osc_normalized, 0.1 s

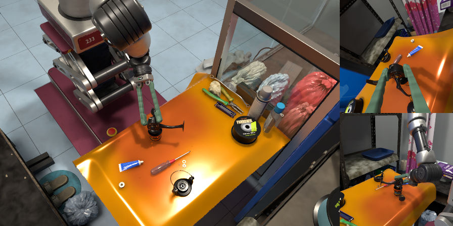R 468 -24 112, 76 -35 -55, -62 -65 -44, 41. Camera 898 -342 909, -42 40 -82, 64 77 4

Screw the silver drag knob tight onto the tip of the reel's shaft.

[-0.001, 0.003, -0.002, 0.001, -0.003, -0.111, 0.34]
